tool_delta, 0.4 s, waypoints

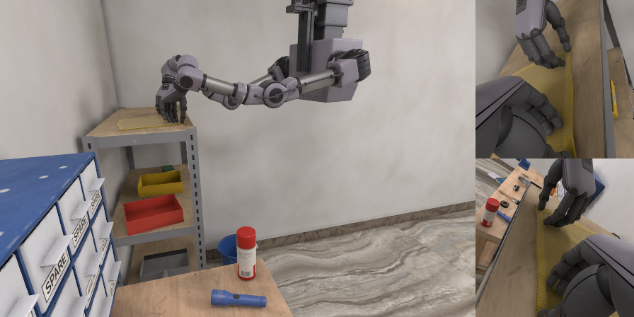R -310 179 1213, 0 100 0, -5 0 -100, 27, tips 15 26 125, 22 68 125, 5 68 125, -13 67 122, -33 69 109. L -243 179 1055, 0 100 0, 75 0 -66, 28, tips 15 -25 124, 22 -68 125, 5 -68 125, -13 -67 122, -33 -69 110. Base. Camera 1492, -1 31 95, 100 2 0

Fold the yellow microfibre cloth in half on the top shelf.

R501507501500500500487t500506500i500494500m500492500r501491500l502492500 L500493502500500500487t500493500i500508500m500507501r500508500l502509500 B500500500
